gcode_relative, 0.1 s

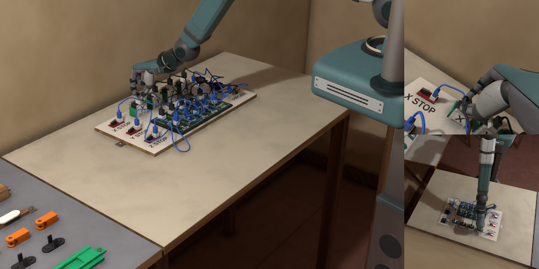R 732 266 90, 19 22 -96, 96 14 23, 5, tips 16 33 124, 16 60 125, 7 45 64. Base. Camera -654 1175 867, 67 -56 -49, -65 -76 -1

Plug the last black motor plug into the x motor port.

G91 G1 X1.9 Y-0.4 Z0.0 A0.0 B0.0 C0.0 S0.0
